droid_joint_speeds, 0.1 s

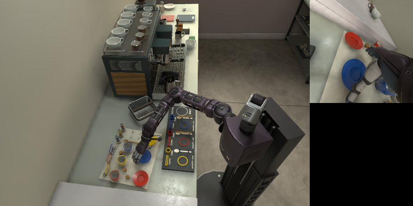R joints 76 62 -96 98 80 -34 1, 522 -222 13, 2 2 -100, 80 60 2, 81, tips 13 -30 90, 17 110 90, 3 110 92, -11 108 90, -26 102 73. Torso joints 695. Base. Camera 539 436 1208, -12 -66 -74, -96 27 -8

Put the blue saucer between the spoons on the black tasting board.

[-0.16, -0.06, -0.01, -0.19, 0.07, 0.16, -0.18, 0.00, 0.001, 0.058, 0.035, 0.000, 0.000, 0.000, 0.000, 0.000, 0.000, 0.000, -0.059, 0.029, 0.004, 0.010, -0.002, 0.000, 0.000, 0.000, 0.00]
